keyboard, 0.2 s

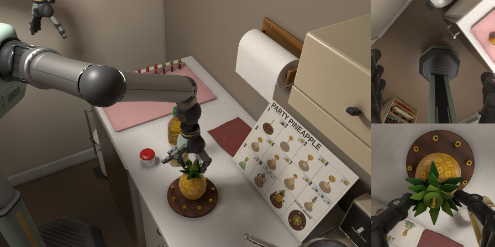R 29 937 798, 8 99 -7, -90 10 43, 53, tips 0 -35 145, 23 100 132, 0 36 147, -23 101 131. L -613 805 1474, 0 100 0, 94 0 -33, 126, tips 0 76 145, 23 -74 147, 0 -74 147, -23 -74 147. Base. Camera 1113, 0 68 73, 100 0 0

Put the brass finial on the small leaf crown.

R> x2 index 0 -1 2 ring 0 1 -1
